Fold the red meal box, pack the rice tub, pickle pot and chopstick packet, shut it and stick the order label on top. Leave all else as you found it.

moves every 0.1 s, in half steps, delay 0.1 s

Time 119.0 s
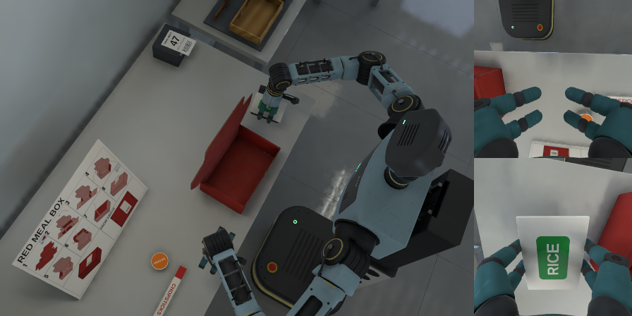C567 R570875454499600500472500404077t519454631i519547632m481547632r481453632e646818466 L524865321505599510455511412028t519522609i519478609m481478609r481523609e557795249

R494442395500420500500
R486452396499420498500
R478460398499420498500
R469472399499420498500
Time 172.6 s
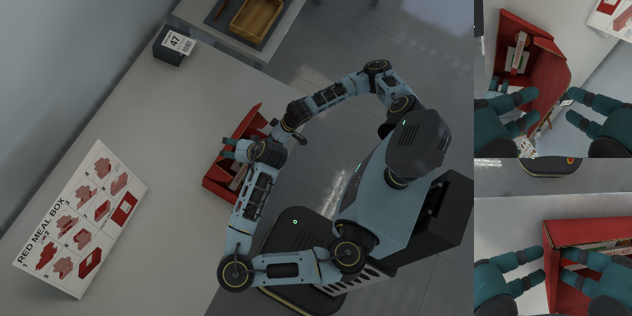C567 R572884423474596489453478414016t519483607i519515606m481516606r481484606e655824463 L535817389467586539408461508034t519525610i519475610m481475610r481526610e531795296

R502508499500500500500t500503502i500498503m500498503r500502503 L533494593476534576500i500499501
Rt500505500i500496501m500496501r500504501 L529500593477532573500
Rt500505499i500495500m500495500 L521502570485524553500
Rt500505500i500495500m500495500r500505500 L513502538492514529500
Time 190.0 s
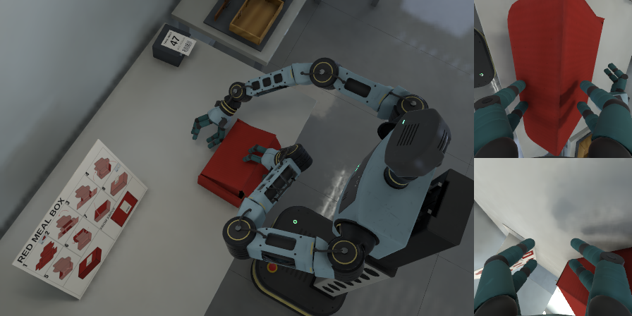C567 R510883426444566449582553479052t519466631i519534631m481534631r481466631e604803448 L558865396460588524424453545079t519547631i519452631m481452631r481547631e537809320

L495490503502500504500t500494501i500509501m500509501r500491501
Rm500502500 L488482507504500507500t500488500i500518500m500518500r500483500
L479478511t500480498i500531496m500531496r500470496
L474482516504500507500t500488499i500521498m500521498r500481498
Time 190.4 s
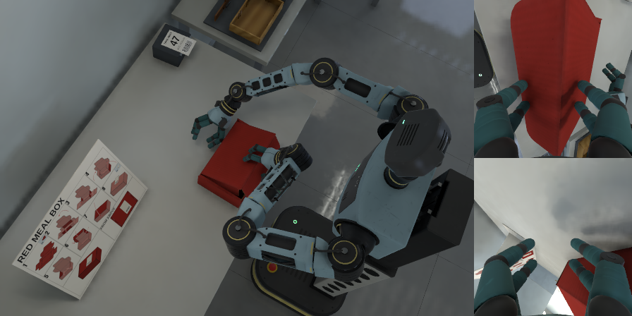C567 R510883426444566449582553479052t519466631i519534631m481534631r481466631e604803448 L557864397459588525425452545069t519542632i519457631m481457632r481541632e537809320

L473494517t500496499i500509499m500509499r500491498
Rm500502499 L473506514t500507500i500494500m500494500r500504499
L475516513498500496500i500494501m500494501r500506500
Rm500503499 L479520511495500491500
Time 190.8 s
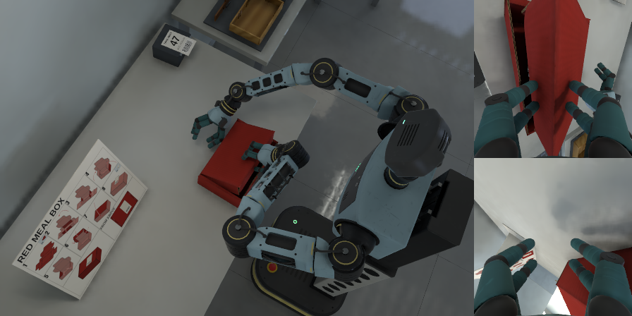C567 R510883426444566449582553479052t519466631i519534631m481534631r481466631e604803448 L553862399456586526426449544046t519532630i519469631m481469631r481528630e536807320

L486516507
Li500503500m500503500
Rm500504500 Lt500499500i500505500m500505500r500499500
Lt500498500i500507500m500507500r500497500
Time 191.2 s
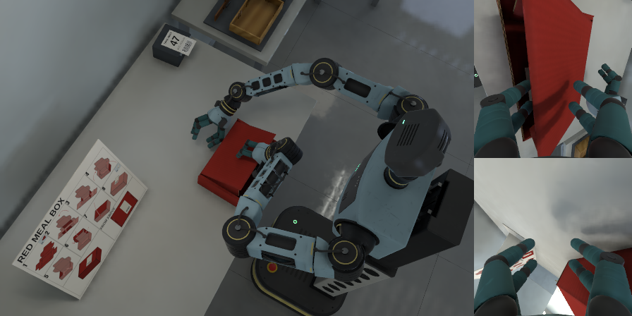C567 R510883426444566449582553479052t519466631i519534631m481533631r481466631e604803448 L550864401460588524424453545059t519537630i519462631m481462631r481533630e537808320

R502498499 L502498499500500500500t500497499i500509499m500508499r500496499
Lt500496499i500510499m500510499r500495499
Lt500496499i500510498m500510498r500495498
Rm500503500 Lt500496499i500509498m500509498r500494498
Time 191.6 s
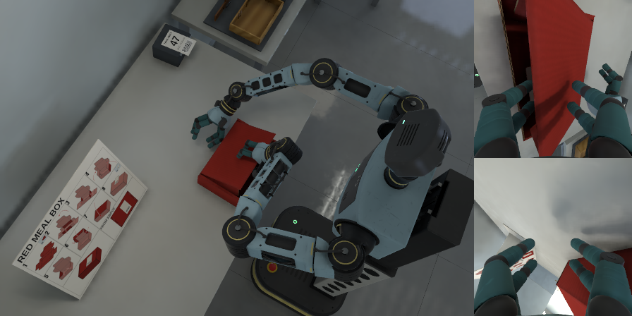C567 R510883426444566449582553479052t519466631i519534631m481534631r481466631e604803448 L550864401461589524424454546052t519535630i519466631m481466631r481530630e537808320

Lt500497499i500509498m500509498r500494498
Lt500497499i500508498m500509498r500495498
R504498495 L500498500503500505500t500497498i500508497m500508497r500495497
R506500495 L504492498506498511500t500496498i500508497m500508497r500494497
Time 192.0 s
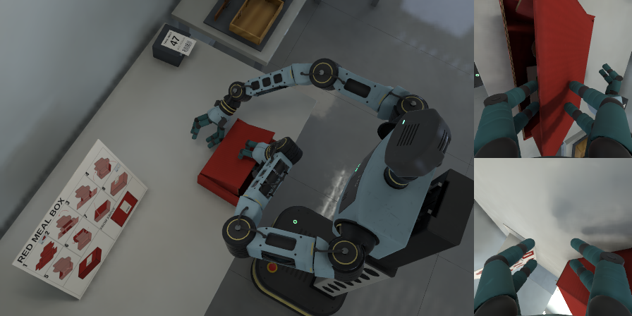C567 R510883427444566449582554479052t519466631i519534631m481535631r481466631e604803448 L550864400461589524424454546042t519531629i519472629m481472629r481525628e537808320

Rm500502500 L504492498506498511500i500508497m500508497r500493497
R506500495 L498502501501500502500t500497498i500508497m500508497r500493497
L495510503497500495500t500497498i500508496m500508496r500491496
R504500495500500500500m500501500 L495512503t500497497i500508496m500508496r500491495
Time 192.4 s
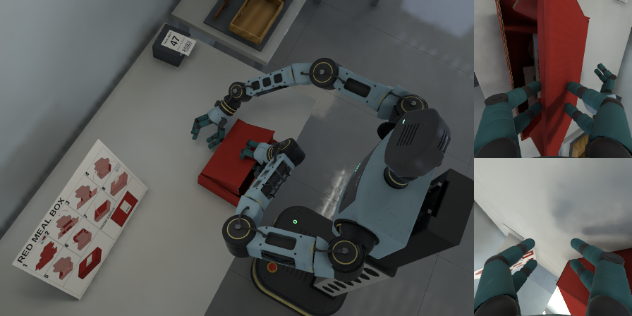C567 R510883426444566449582553479052t519466631i519534631m481535631r481466631e604803448 L550863401457587526426450544033t519527627i519477627m481477627r481524626e537808320

L496508502t500497497i500508495m500508495r500491495
Li500508495m500508495
Lt500499498i500506496m500506496r500494497
R504500498m500500499 Lt500501499i500503497m500503497r500497498
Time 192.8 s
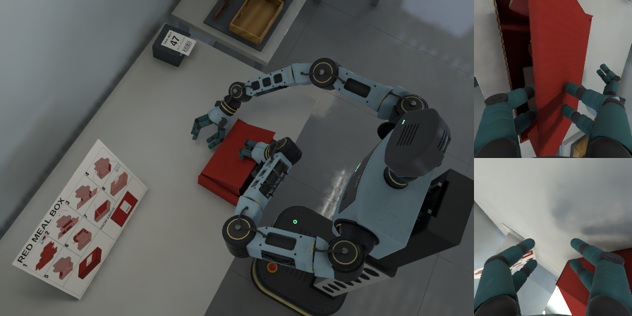C567 R510883426445566449582553480052t519466631i519534631m481535631r481466631e604803448 L549865401459588525424452545024t519523623i519482623m481482623r481519622e537808320

Lt500503500i500500499m500500499r500499499
Lt500503499i500499498m500500498r500500498
Li500499498m500499498
Lt500502499i500499498m500499498r500501499
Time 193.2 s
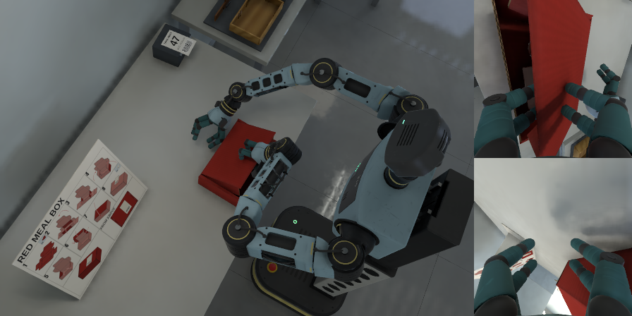C567 R510883426445566449582553480052t519466631i519534631m481534631r481466631e604803448 L550865401459588525424452545029t519525622i519480622m481480623r481521621e537808320

Lt500503499i500498498m500498498r500502499
Lt500513500i500480499m500481499r500520501
Rm500502501 Li500478498m500478498r500522500
Li500478498m500479498r500523500
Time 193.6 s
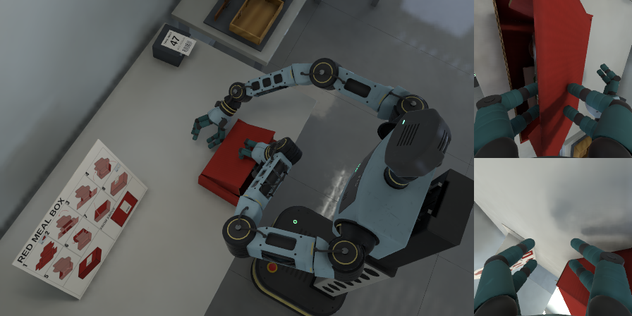C567 R510883426445566449582553479052t519466631i519534631m481533631r481466631e604803448 L550865401459588525424452545039t519529621i519474621m481474621r481525620e537808320

Li500486497m500486497r500508499
Lm500492498r500499500
Lt500502503i500490501m500491501r500499503
L496490502495500491500t500502502
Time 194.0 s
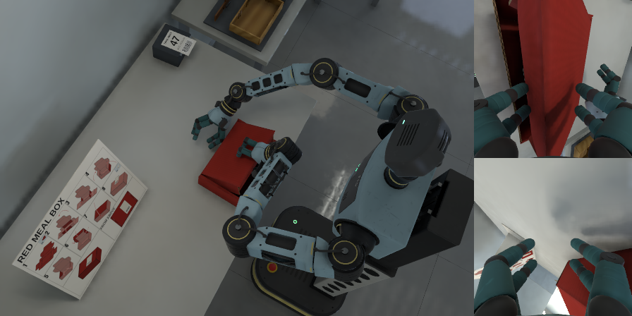C567 R511884426445566449582553480052t519466631i519534631m481535631r481466631e604803448 L550865401459588524424453545063t519538621i519459621m481459621r481541621e537808320

L491480505489500483500t500502503i500489504m500489504r500501505
L491478505489500483500t500503507i500488508m500488508r500504508
Li500490509m500490509
Lt500504506i500496508m500496508
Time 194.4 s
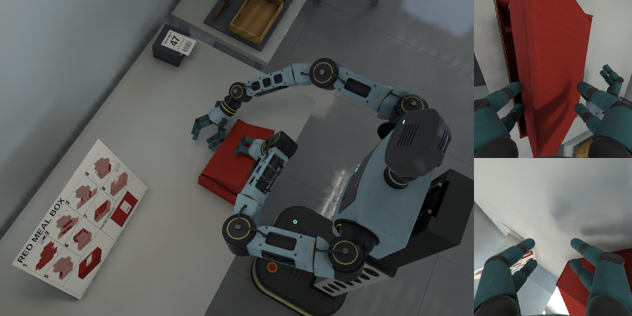C567 R511884426445566449582553479052t519466631i519534631m481535631r481466631e604803448 L549863402466592520421461547079t519542627i519447626m481447626r481543627e536807321

Rm500500499 Li500502506m500502506
Li500506504m500506504
Li500508503m500509503r500500501
Li500510501m500510501
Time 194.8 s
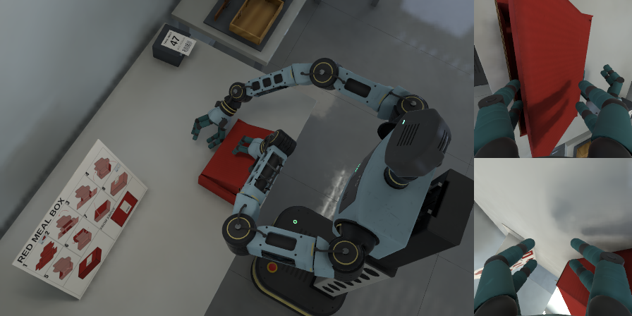C567 R510884426445566449582553479052t519466631i519534631m481534631r481466631e604803448 L549862402467593519421462547084t519545631i519445633m481445633r481545630e536806321

Li500510500m500510500
Rm500501500 Li500510499m500510499
Li500508499m500509499
Li500507498m500507498
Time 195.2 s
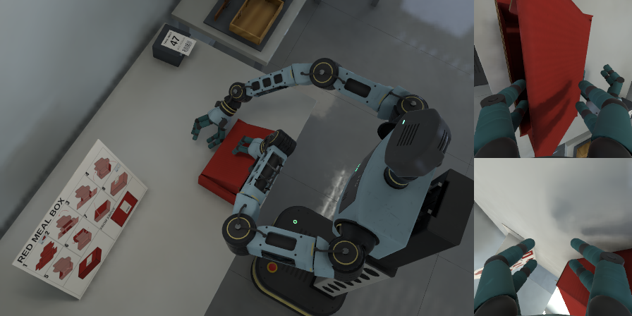C567 R510884426445566449582553479052t519466631i519534631m481534631r481466631e604803448 L549862402467593519421462547076t519545631i519454633m481453633r481545631e536806321

Li500505498
Lm500504498
Lt500502500i500499499m500500499r500503500
L504488495i500498499m500498499
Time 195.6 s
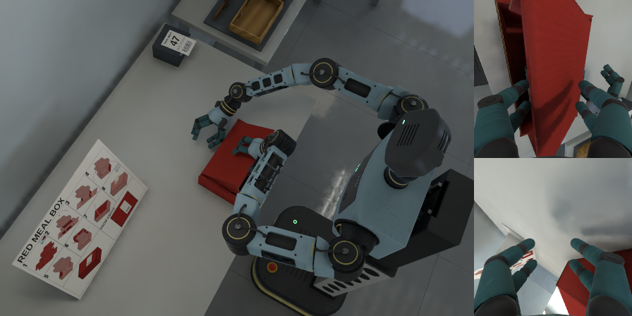C567 R510884426445566449582553479052t519466631i519534631m481534631r481466631e604803448 L549862402467593519421462547072t519546631i519457631m481457631r481545631e536806321

L511476492503502501500t500503500i500496500m500496500r500504500
L519462485t500504500i500494500m500494500r500504500
Rm500501501 L526456482t500503500i500494500m500495500
L530456480t500505500i500492500m500492500r500505500
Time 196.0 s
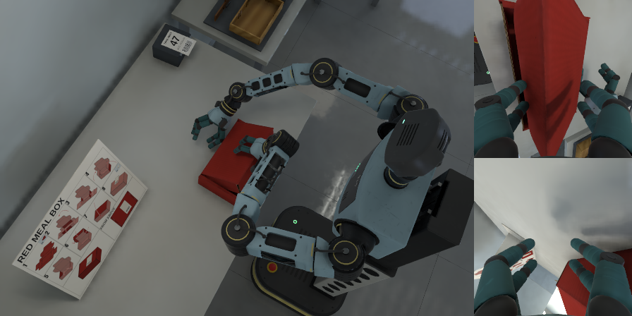C567 R510884426445566449582553479052t519466631i519534631m481534631r481466631e604803448 L550858400467592520421461548080t519549631i519452631m481452631r481549631e536805320

L531458482501500502500i500493500
Rm500501500 L526468484i500496500m500497500
L519478488499500503500i500499500
Rm500500499 L512488493i500501500
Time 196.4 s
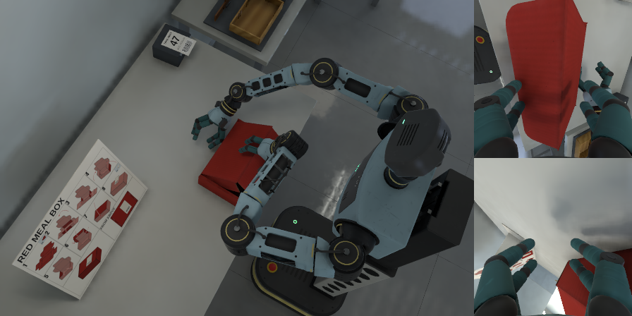C567 R511884426445566449582553479052t519466631i519534631m481535632r481466631e604803448 L555852398467592521421460547091t519553631i519446631m481447631r481553631e535803320

hold
Rm500499500
hold
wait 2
L517506489510500515500
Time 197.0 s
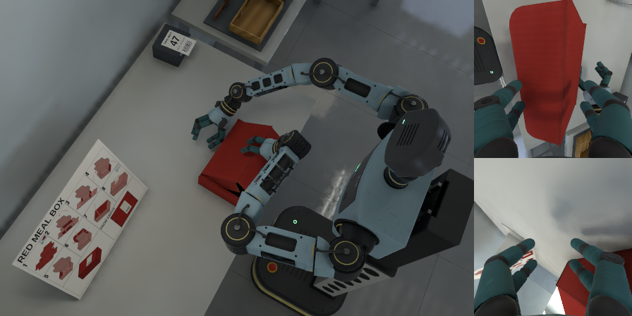C567 R511884426445566449582553479052t519466631i519534631m481534631r481466631e604803448 L556851397466592520422460548090t519553631i519447631m481447631r481553631e535803321

L531514482518498531500i500502501m500502501
L538520478526498545500t500497500i500508501m500508501r500494501
L533522481530500552500i500504500m500503500r500497500
L519524490535500558500t500492501i500513501m500513501r500488501
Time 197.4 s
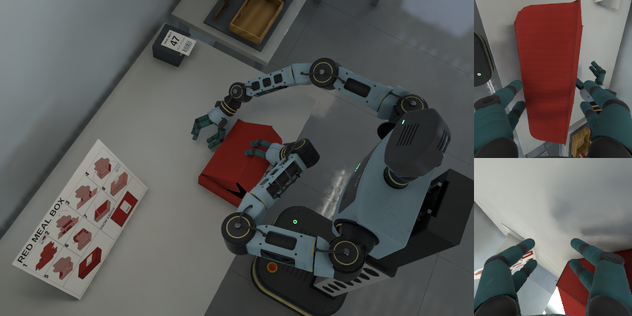C567 R511884426445566449582553479052t519466631i519534631m481534631r481466631e604803448 L559853395454584527428446543088t519553631i519448631m481449631r481552631e536804322

L505524497536500560500t500497500i500502500m500502500r500498500
L493520504535500558500t500498500i500504500m500505500r500497500
L485514510532502553500t500490499i500515499m500515499r500486499
L480508513523502540500t500497499i500501499m500500499r500498499
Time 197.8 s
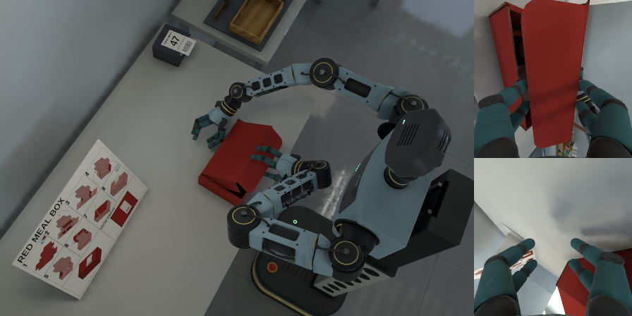C567 R511884426445566449582553479052t519466631i519534631m481534631r481466631e604803448 L560856395429558541451418529076t519548632i519455632m481456632r481546632e539807328

L476504515515502524500t500497497i500500495m500500495r500498495
L475504513501500502500t500499500i500500499m500500499r500498500
L479506511493500486500t500495501i500507498m500507498r500492499
L487504505491500482500t500493501i500510498m500510498r500490499
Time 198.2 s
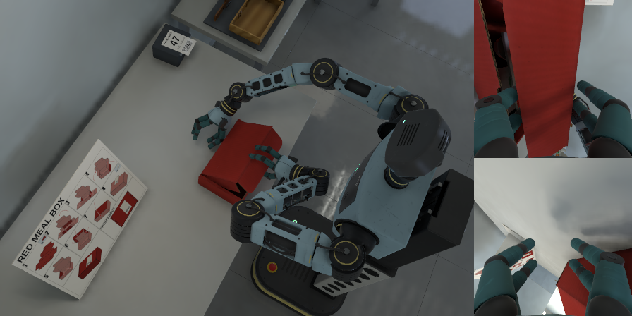C567 R511884426445566449582553479052t519466631i519534631m481534631r481466631e604803448 L555857398422542547464409521066t519542630i519460629m481461629r481540630e540807330

Lt500501500i500498500m500498500r500502500
L500500500497500495500t500498499i500502500m500501500r500498500
Lt500495499i500506500m500506500r500493499
Lt500492498i500510498m500510498r500489498
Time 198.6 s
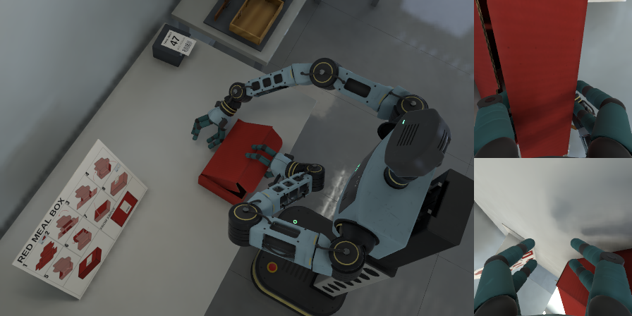C567 R511884426445566449582553479052t519466631i519534631m481534631r481466631e604803448 L554858398425548545458412524059t519539631i519464629m481464629r481537630e539806328

Lr500491498
Lt500498499i500504499m500504499r500495499
L503498496499500498500t500510497i500485499m500485499r500511497
L506500495493500486500t500512497i500482499m500482499r500513497
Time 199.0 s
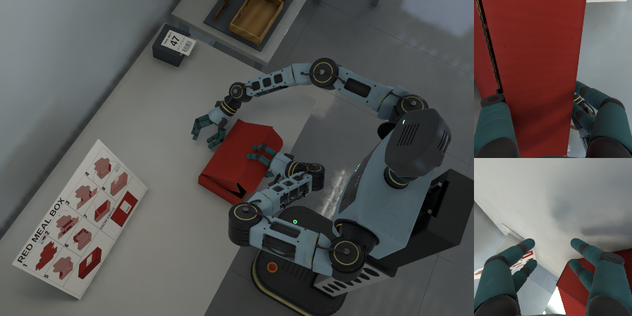C567 R511884426445566449582553479052t519466631i519534631m481534631r481466631e604803448 L554858398425548545458413525045t519533629i519472627m481472627r481532629e539806328

L511502492483498473500i500482499m500482499r500513497
L516504492478498462500t500503500i500494500m500494500r500505499
L518506491475498457500t500499500r500500501
L518506491475500457500i500503500m500503500r500498500
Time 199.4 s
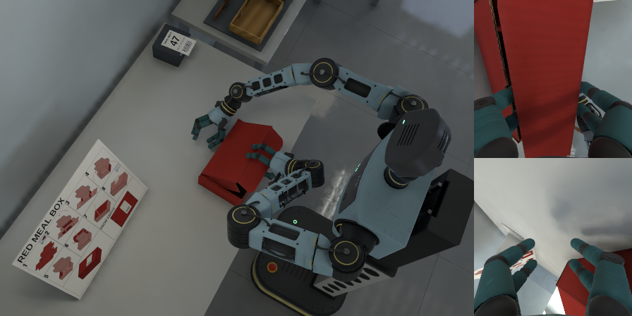C567 R511884426445566449582553479052t519466631i519534631m481534631r481466631e604803448 L556859397433563539446422532072t519544627i519455627m481455627r481544626e538806325

L517506489475500457500t500498500m500502500r500498500
L515504490478500457500m500502500
L512504493480500461500r500498500
L509504495485500472500i500502500
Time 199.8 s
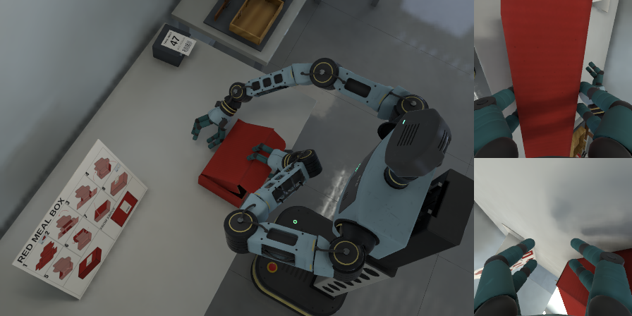C567 R511883426444566449582553479052t519466631i519534631m481534631r481466631e604803448 L558860396448580530431440541071t519544627i519457627m481456627r481544627e537806323

Rm500501500 L504502498493500486500t499499505i500500505m500500505r500499505
L493498504506500511500t499499506r500499506
L486492507518500531500t499501506i500498506m500499506r500501506
L486484507526500545500
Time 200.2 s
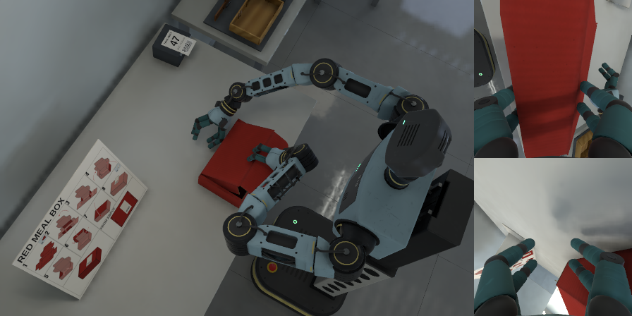C567 R510883426444566449582553480052t519466631i519534631m481533631r481466631e604803448 L560860395456586526426449544076t518546630i519453630m481453630r481546630e536805322

L493480504527500547500
L498482501520500535500t501497499i500508500m500508500r500493500
L504488498t501487498i500523497m500522497r500478497
Rm500502499 Lt501477496i500538492m500537492r500463492
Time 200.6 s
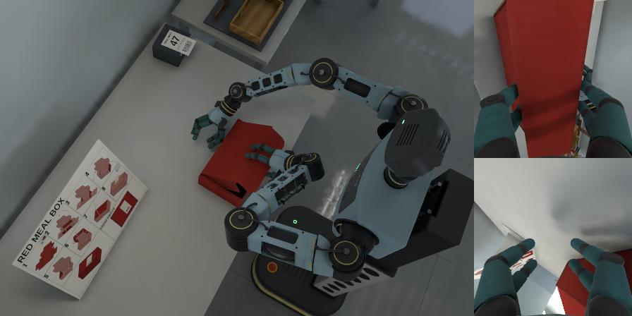C567 R510884426445566449582553480052t519466631i519534631m481533631r481466631e604803448 L557857396438569536440428535076t518546633i519454633m481454633r481546633e537805325

Lt500502499i500497499m500497499r500502499
Rm500501500 Lt500499500i500499500m500501500r500493499
Rm500499500 Lt500497500i500497501m500498501r500489498
Lt500495499i500506499m500506499r500492499
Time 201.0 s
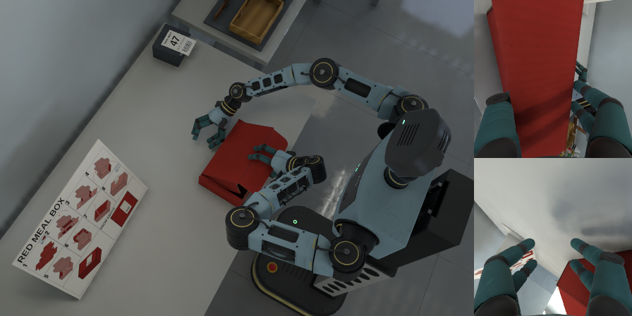C567 R511884426445566449582553479052t519466631i519534631m481535631r481466631e604803448 L557857396436566538442425533055t519538632i519467632m481467631r481535632e537805325

Lt500498500i500508499r500500501
Lt500503501i500503501m500503501r500503501
Lt500505501i500499501m500499501r500505500
Lt500511501i500487503m500488503r500511501
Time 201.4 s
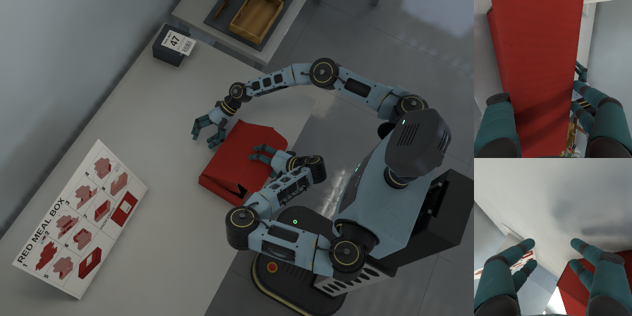C567 R511883426445566449582553479052t519466631i519534631m481534631r481466631e604803448 L557857396436566538442425533048t519537632i519473631m481472631r481536632e537805325

Lt500513500i500480501m500479501r500516500
Lt500511499i500480500m500480500r500513499
Lt500507499i500485499m500485499
Lt500504499i500491498m500492498r500504499
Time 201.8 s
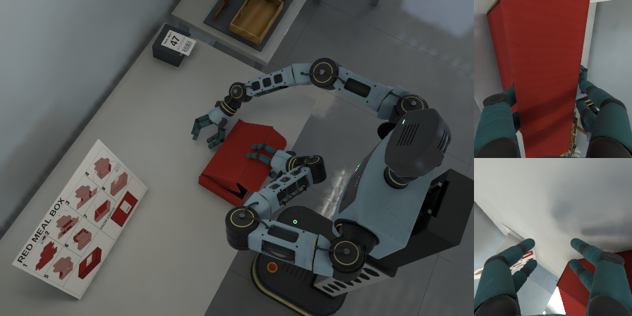C567 R511884426445566449582553479052t519466631i519534631m481534631r481466631e604803448 L557857396436567538442425534075t519549632i519457633m481456633r481549633e537805325

Lm500495499
Li500497499
hold
hold
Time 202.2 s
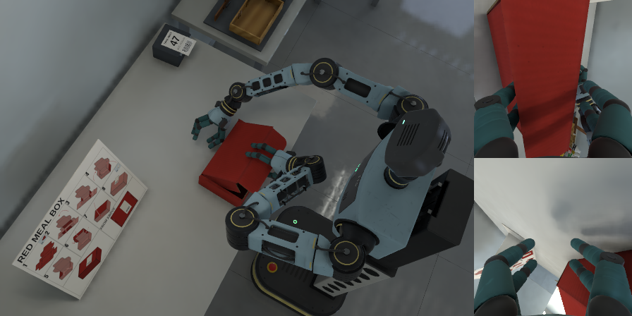C567 R511884426445566449582553479052t519466631i519534631m481534631r481466631e604803448 L557857396436567538442425534088t519552631i519448631m481448632r481552632e537805325

L518492486495502491500i500499500
L533482476487502480500
L534470475478502462500
L525460483471500450500
L504452495464500440500
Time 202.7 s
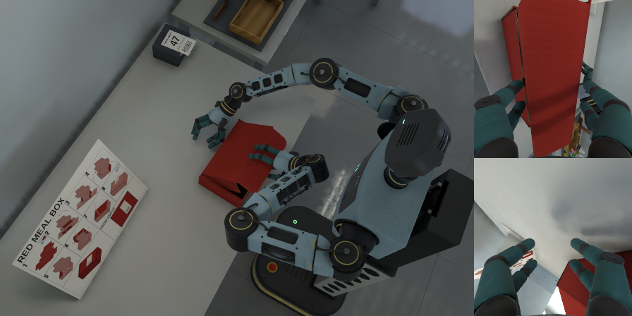C567 R511883426445566449582553479052t519466631i519534631m481534631r481466631e604803448 L561854393446577532433437540089t519553631i519447631m481448632r481552632e536804323

L482452509463500434500
L460462523465500437500
L447482532472500447500
L453508527484500465500
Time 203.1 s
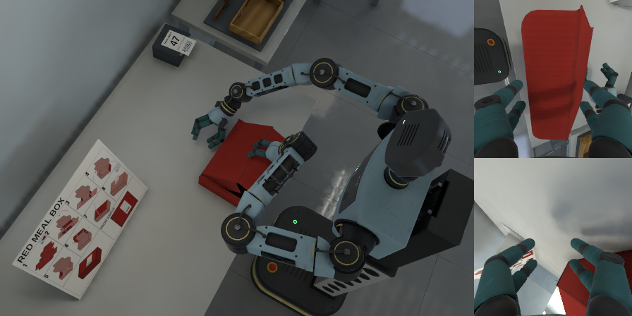C567 R511884426445566449582553479052t519466631i519534631m481534631r481466631e604803448 L560848394473595515418469549089t519553631i519447631m481447632r481552632e535802321

L469534518493500483500
L491554505502500499500
L506564495505500509500
L511564492507500514500
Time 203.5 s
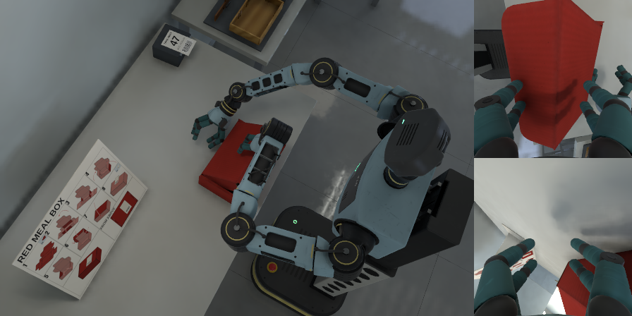C567 R510884426445566449582553479052t519466631i519534631m481534631r481466631e604803448 L554852398487599508415485551089t519553631i519447631m481447632r481552632e535803322

L508554494508500516500
L498532501511500517500
L489508506511500517500
L482488509511500517500m500500499
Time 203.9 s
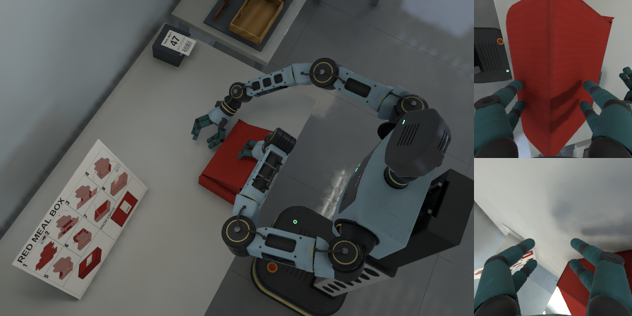C567 R511883426445566449582553479052t519466631i519534631m481534631r481466631e604803448 L555861397479597512417476550089t519553631i519447631m481447631r481552632e536807320

L477476512508500516500
L475476513507500514500
L475482513507500512500
L479494511i500501500
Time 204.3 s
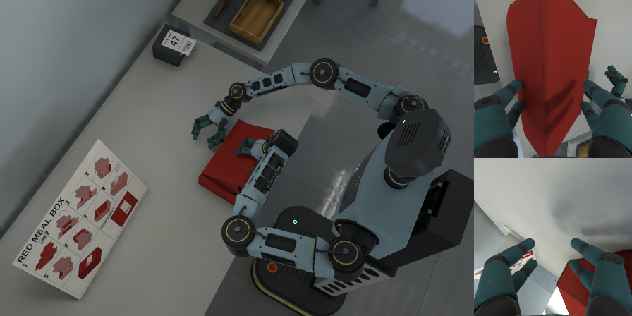C567 R511883426444566449582553479052t519466631i519534631m481534631r481466631e604803448 L551859399471594517419466548090t519553631i519446631m481446630r481552632e536805320

L482504509m500502501
L488506507i500502500
Lm500503501
L498502501501500502500
